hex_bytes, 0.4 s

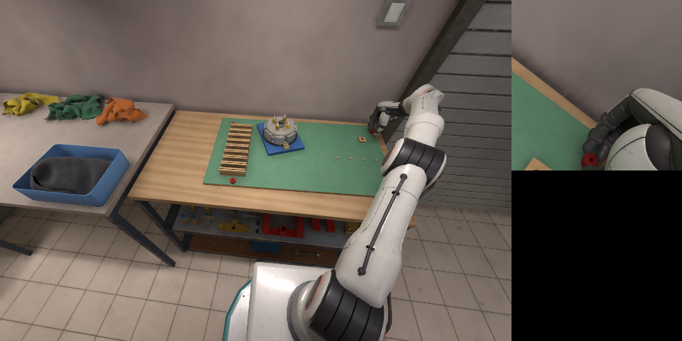R 585 662 782, 1 100 3, 7 -3 100, 14, tips 20 46 177, 35 82 179, 8 81 178, -14 60 80, -31 60 72. Base. Head 5 52. Camera 1466, 0 78 62, 100 0 0

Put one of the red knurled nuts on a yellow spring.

A4C7E676D80080D6DAFF48008008007F47FA7FD8008008008058127F5800800800800800800800800
